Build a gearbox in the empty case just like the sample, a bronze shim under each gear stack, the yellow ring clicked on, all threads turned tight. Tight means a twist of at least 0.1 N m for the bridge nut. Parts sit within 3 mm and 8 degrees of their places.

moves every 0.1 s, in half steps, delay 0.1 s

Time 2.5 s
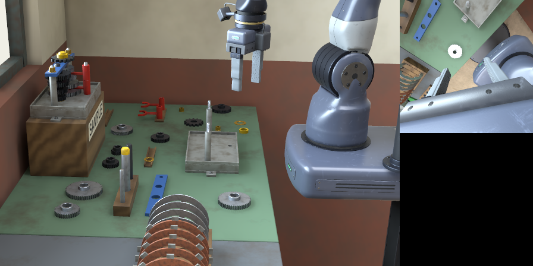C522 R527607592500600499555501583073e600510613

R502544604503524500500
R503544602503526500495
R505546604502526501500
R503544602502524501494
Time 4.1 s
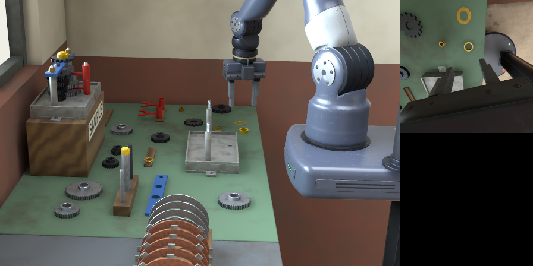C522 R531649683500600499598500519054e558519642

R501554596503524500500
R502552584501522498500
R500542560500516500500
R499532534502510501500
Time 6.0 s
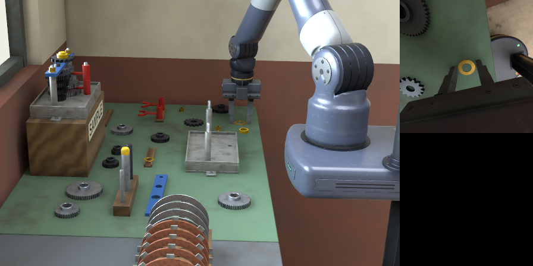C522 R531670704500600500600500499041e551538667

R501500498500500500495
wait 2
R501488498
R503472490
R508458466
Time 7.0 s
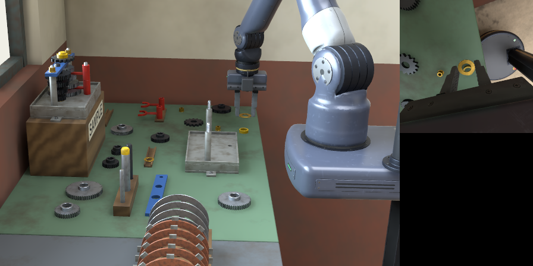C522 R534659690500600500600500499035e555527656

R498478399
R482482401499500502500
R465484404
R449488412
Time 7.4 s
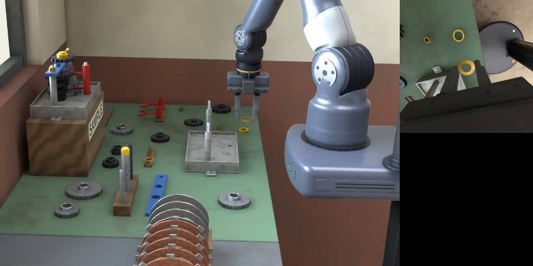C522 R532654668500600501600500499035e556519642

R433492422
R423500430
R418508439
R426522449
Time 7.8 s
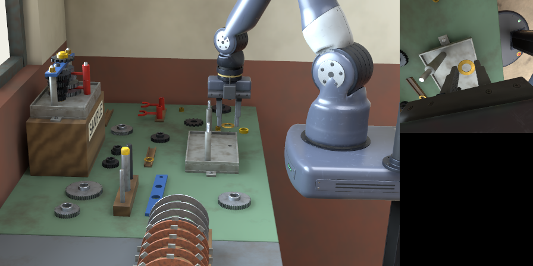C522 R518653652501600501600499499035e549518632

R442534464
R464538481
R486532495
R500516500
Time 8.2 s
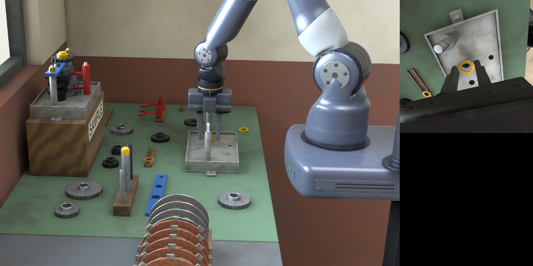C522 R508660645501600500600499499035e538523630

hold
R500500500
R500500500
hold
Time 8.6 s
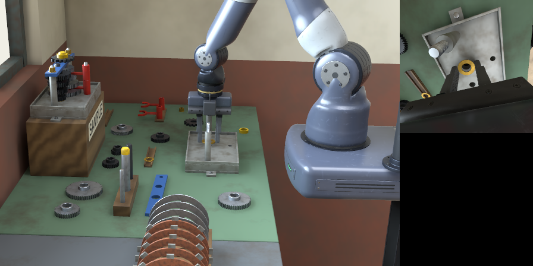C522 R507662645500600500600500499035e536524631

R500504500
R500508500
R500510500
R500508500
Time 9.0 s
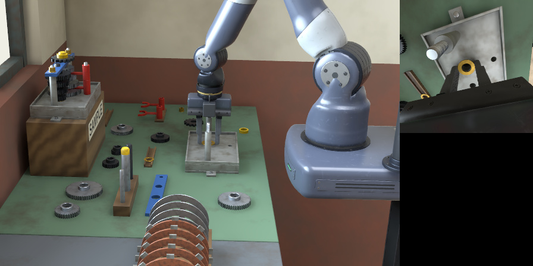C522 R507663645500600500600500499035e535525631

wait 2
R500500500
hold
R500500500500500500510
hold
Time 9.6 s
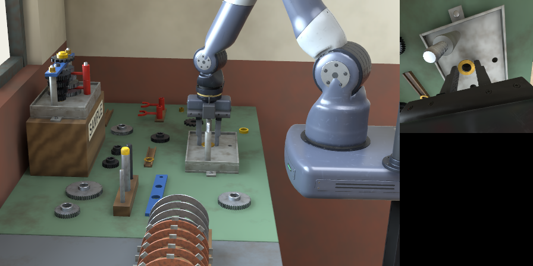C522 R507664645500600500600500499035e534526632

hold
R502500501
hold
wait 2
R501486498
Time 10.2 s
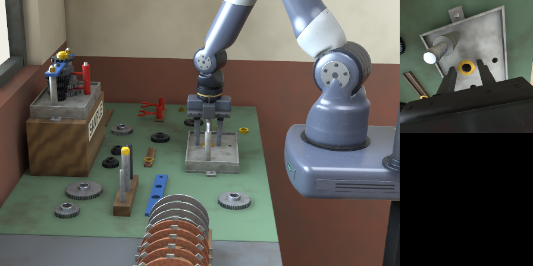C522 R507664645500600500600500499045e534526632

R497472498
R480466490
R460468480
R434478468
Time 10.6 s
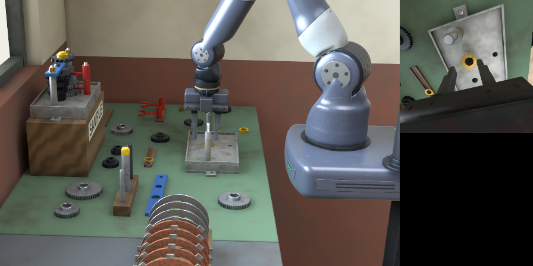C522 R504658644500600500600500499045e537523629

R416492459
R406504455
R408510456499502502500
R411514458
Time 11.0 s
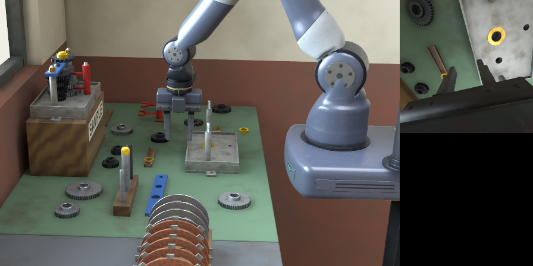C522 R486657635501600500600499499045e531526623

R420518463
R445518474
R469516484
R489510494
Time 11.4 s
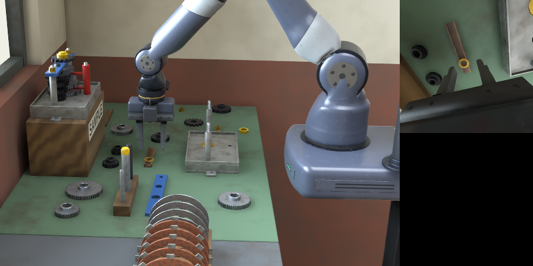C522 R471661628500600500600500498045e521533619

hold
hold
hold
hold
hold
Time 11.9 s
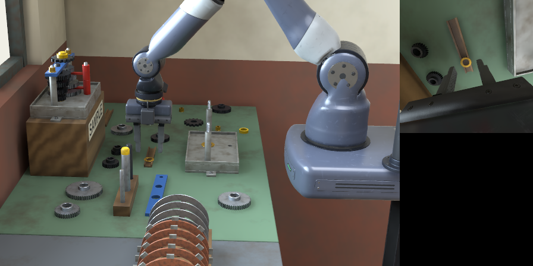C522 R470662628500600500600500498045e519535619

hold
R502496501
hold
R503498500
R503500500
hold
R502506501500500500494
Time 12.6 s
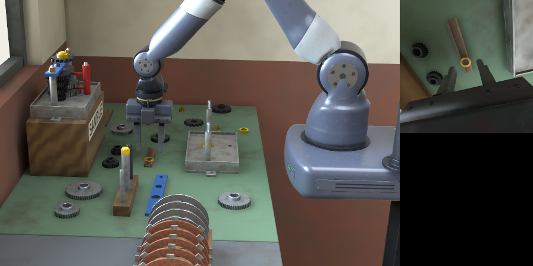C522 R470662627500600500600500498045e519535619

R500518503
R499526502500500500492
R500526500
R503518500
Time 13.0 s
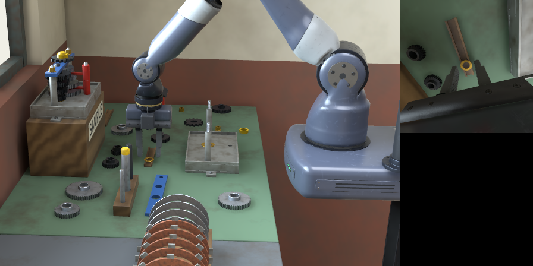C522 R470666628500600500600500498035e517537620

R502508501
hold
hold
R503498500500500500487
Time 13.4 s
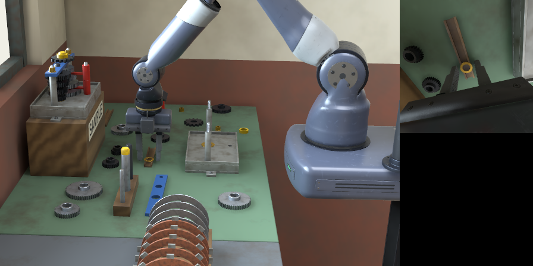C522 R470668628500600500600500498035e516538620

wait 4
R502500501500500500495
hold
hold
R503486500
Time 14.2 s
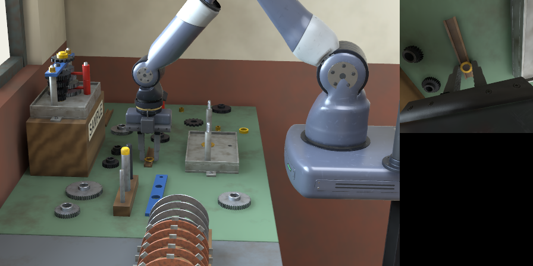C522 R470668628500600500600500498025e516538620

R507470500
R530452503
R555446506
R580456507
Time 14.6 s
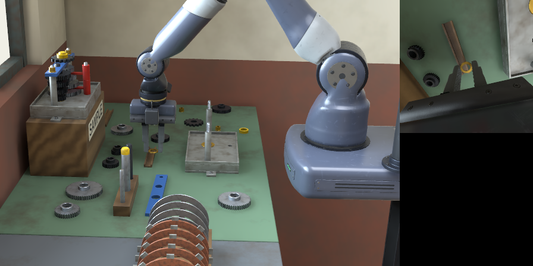C522 R472662628500600500600500498025e520534619

R597470510
R604484511
R603494510
R591510508
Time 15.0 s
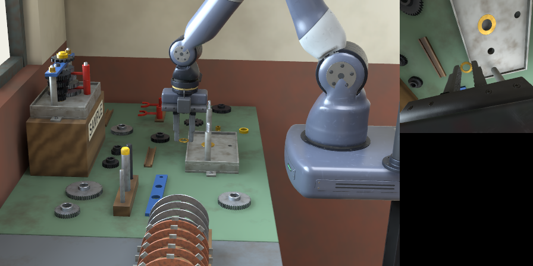C522 R494655630500600500600500498025e534523620

R572524507
R542530504
R516530502
R503518500
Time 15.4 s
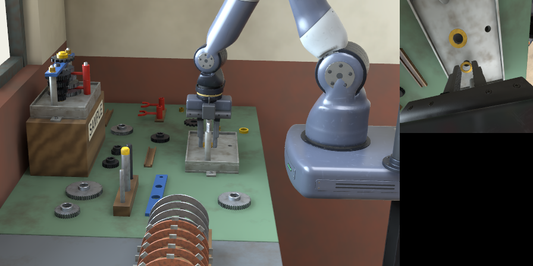C522 R507660631500600500600500498025e537522622

hold
hold
hold
R502504501
R502508501
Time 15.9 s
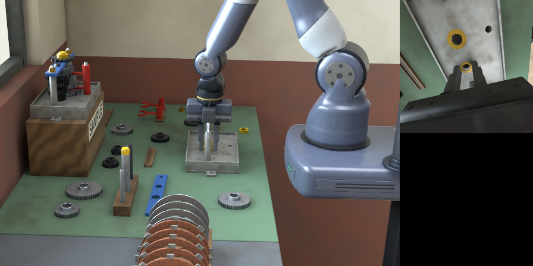C522 R507662631500600500600500498025e535523623

R502510501
R500508500
R500504500
hold
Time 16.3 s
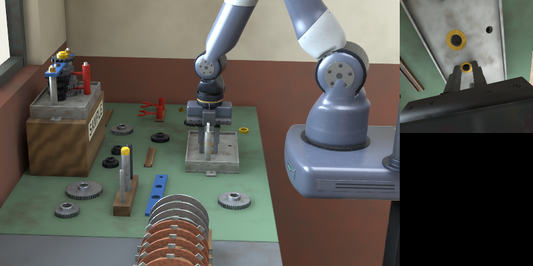C522 R507664631500600500600500498025e533525623

R502500501
hold
R502500501500500500510
hold
hold
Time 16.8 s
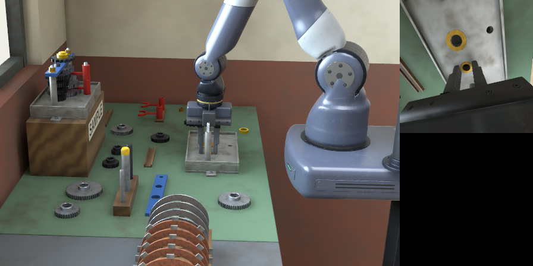C522 R507664631500600500600500498029e533525623

hold
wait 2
R500486500
R498470499500500500503
R485448494
